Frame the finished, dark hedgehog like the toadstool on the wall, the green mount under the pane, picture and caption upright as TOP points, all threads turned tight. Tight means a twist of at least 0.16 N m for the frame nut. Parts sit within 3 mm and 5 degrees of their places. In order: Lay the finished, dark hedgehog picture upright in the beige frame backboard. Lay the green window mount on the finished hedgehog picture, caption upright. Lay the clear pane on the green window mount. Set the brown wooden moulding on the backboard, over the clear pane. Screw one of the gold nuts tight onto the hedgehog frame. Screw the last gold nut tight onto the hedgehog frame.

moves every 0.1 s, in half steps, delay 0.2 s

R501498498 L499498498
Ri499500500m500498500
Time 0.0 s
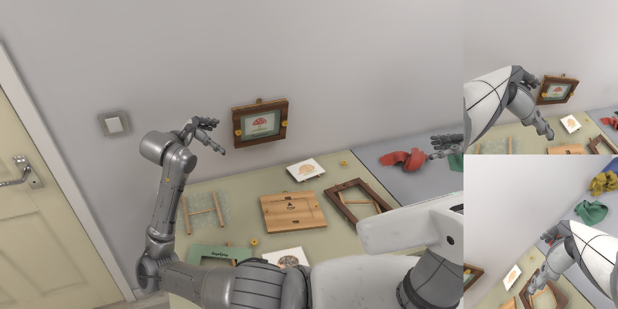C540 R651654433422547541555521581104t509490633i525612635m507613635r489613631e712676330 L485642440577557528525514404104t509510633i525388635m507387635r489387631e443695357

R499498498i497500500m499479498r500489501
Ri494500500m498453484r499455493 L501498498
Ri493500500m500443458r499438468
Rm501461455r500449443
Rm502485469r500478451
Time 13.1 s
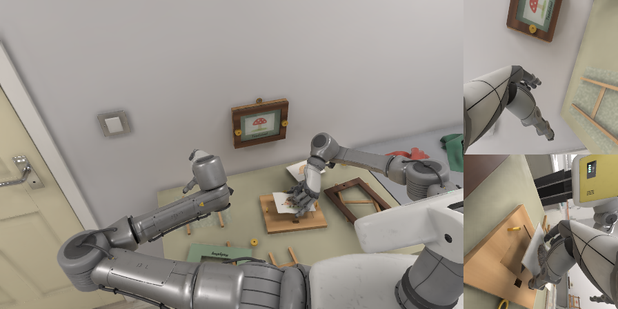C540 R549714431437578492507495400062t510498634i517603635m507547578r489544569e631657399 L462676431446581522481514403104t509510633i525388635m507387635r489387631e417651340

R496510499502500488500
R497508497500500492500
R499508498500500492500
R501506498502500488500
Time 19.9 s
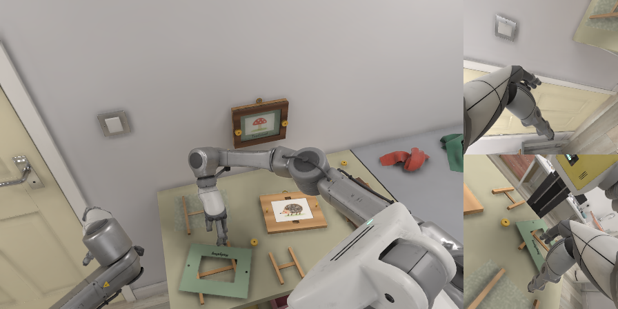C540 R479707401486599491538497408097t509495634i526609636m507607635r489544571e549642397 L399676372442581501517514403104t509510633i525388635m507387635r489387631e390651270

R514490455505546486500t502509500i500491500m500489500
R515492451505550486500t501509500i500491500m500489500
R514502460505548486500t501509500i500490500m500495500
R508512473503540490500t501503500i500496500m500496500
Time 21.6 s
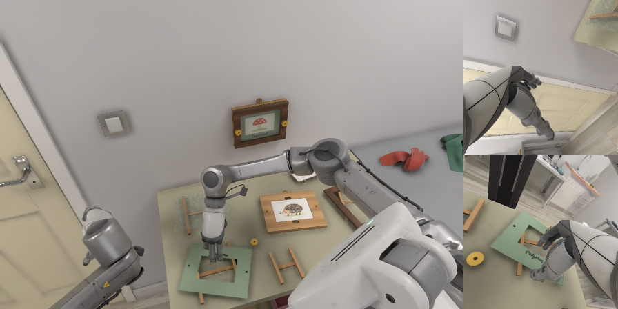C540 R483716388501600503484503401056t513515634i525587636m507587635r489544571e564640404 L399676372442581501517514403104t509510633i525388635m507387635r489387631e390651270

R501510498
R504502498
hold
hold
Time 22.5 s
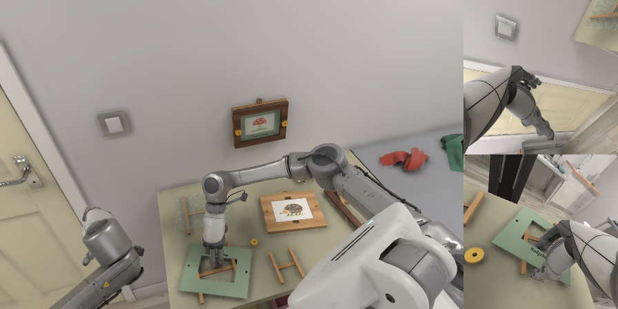C540 R483721388501600503484503401052t513517634i525584636m507584635r489544571e563644403 L399676372442581501517514403104t509510633i525388635m507387635r489387631e390651270

Rt500499500i500499500m500499500
Rt500502499i500498499m500497499r500500499
Rt500507499i500497499m500496499r500500497
Rt500507499
Rt500507499i500496500m500495499r500500497
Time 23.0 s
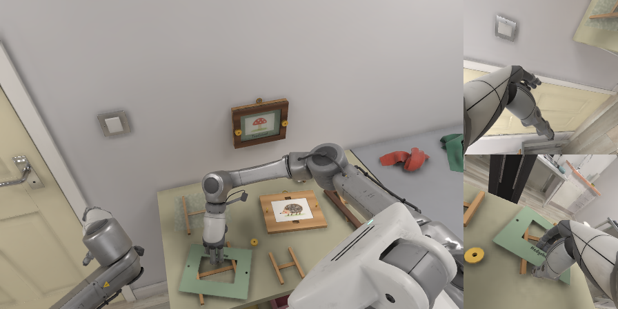C540 R483721388501600503484503401041t514522634i525579635m507579635r489544571e563644403 L399676372442581501517514403104t509510633i525388635m507387635r489387631e390651270

Rt500507499i500495500r500500497
Rt500507499m500495499r500500497
Rt500508499r500501497
Rt500508499r500501497
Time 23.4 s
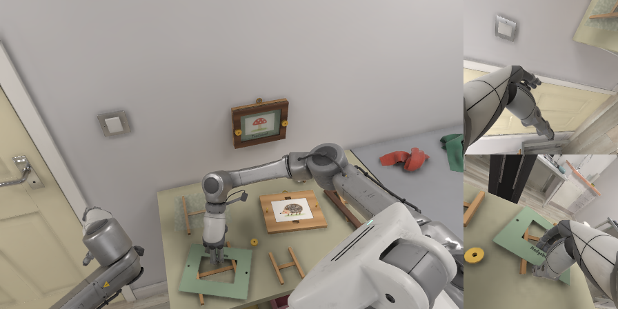C540 R483721388501600503484503401039t514523634i526578635m507578635r489544567e563644403 L399676372442581501517514403104t509510633i525388635m507387635r489387631e390651270

hold
R501492498t500508499r500501497
R501482498
R504474498
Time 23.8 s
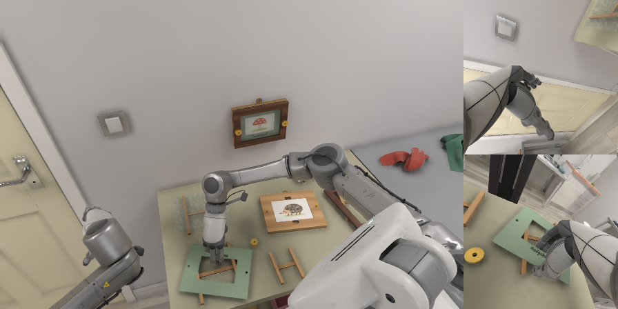C540 R483720388501600503484503401038t514523634i526577635m507578635r489545563e563644403 L399676372442581501517514403104t509510633i525388635m507387635r489387631e390651270

R504472498
R501480498
R501490498
hold
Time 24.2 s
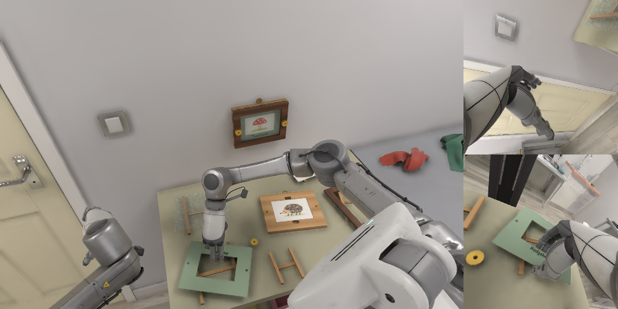C540 R483716388501600503484503401038t514523634i526577636m507578635r489546561e564641404 L399676372442581501517514403104t509510633i525388635m507387635r489387631e390651270

hold
R502484497
R503470500500496500500
R513466515502482501500
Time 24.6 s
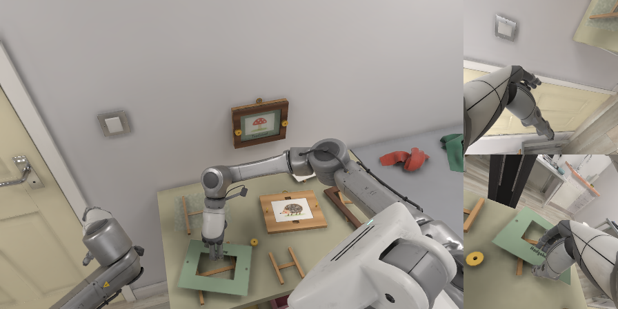C540 R483715388501600503484503401038t514523634i526577636m507578635r489546561e564641404 L399676372442581501517514403104t509510633i525388635m507387635r489387631e390651270

R524468534503466500500
R522480537501452498500
R514492531498442499500
R512498524501438498500
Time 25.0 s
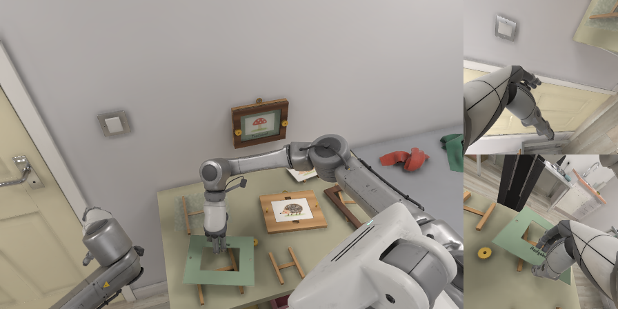C540 R485709392500600504498504400038t514523634i526577636m507578635r489546561e563637404 L399676371442581501517514403104t509510633i525388635m507387635r489387631e390651270

R511500519501436498500
R512498514501436498500
R513498513501438498500
R515498509503438500500
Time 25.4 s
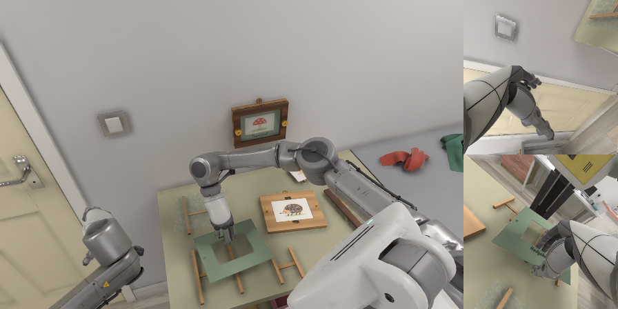C540 R488708398499600503542503409038t514523634i526577636m507578635r489546561e553636399 L399677372442581501517514403104t509510633i525388635m507387635r489387631e390651270

R518498506503436500500
R522498504502436497500
R526498502502438497500
R528498499501438498500
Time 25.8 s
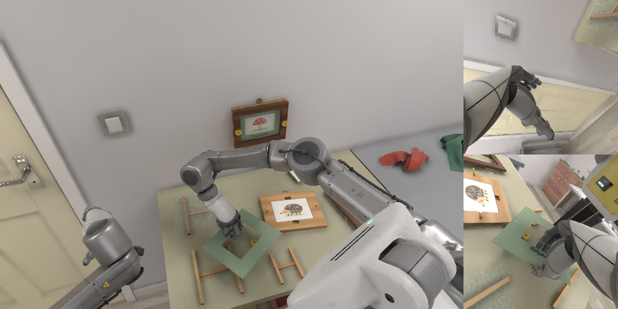C540 R490708401497600503575504434038t514523634i526577636m507578635r489546561e548632396 L399676372442581501517514403104t509510633i525388635m507387635r489387631e390651270

R533498500501438498500e507462501
R537498498501438498500e513458503
R540496498500438500500
R543498500500440500500
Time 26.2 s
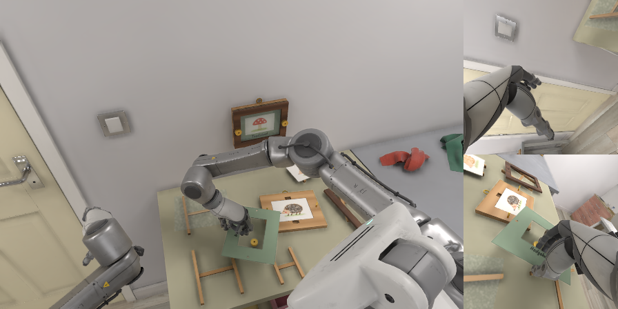C540 R496708402497600502598504483038t514523634i526577636m507578635r489546561e549625396 L399676372442581501517514403104t509510633i525388635m507387635r489387631e390651270

R547498501500440500500
R550496501501438498500
R553496501501440498500
R558498504500440500500
